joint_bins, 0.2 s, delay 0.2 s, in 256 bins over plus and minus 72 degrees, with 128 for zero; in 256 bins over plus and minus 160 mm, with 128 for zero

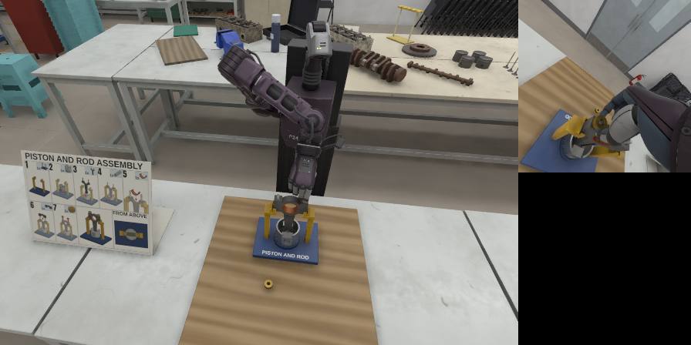R joints 137 8 -117 103 95 -61 90, 476 73 228, -1 0 -100, 100 4 -1, 9, tips 8 24 104, 14 55 105, 5 36 57, -8 33 51, -18 33 47. Torso joints 558. Base. Camera 998 110 789, -70 -23 -68, -30 95 0

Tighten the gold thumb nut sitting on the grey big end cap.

128 128 128 129 127 128 128 27 124 121 129 128 135 130 128 128 129 128 128 129 128 128 128 128 128 128 128
